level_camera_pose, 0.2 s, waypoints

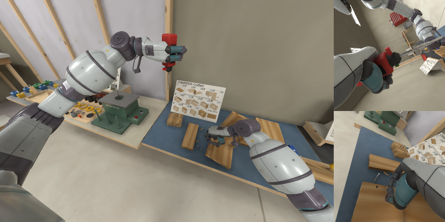R 293 612 439, 2 100 -1, -65 2 76, 0, tips 24 47 134, 28 66 135, 9 56 78. L 74 94 506, 92 4 39, -39 11 91, 0, tips 13 -55 141, 27 -38 131, 8 -43 97. Base. Head 22 38. Camera 1445, 0 62 79, 100 0 0
R573653360502600499435502576000t500500500i500500500m500500500 L519524376592504539461511591000t500500500i500500500m500500500 B500500500 E500500

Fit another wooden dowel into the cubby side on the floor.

R573658360502600499435502576000t504524484i505480486 L519524376592505539460511591000t505479491i499504497m501504496 E498500
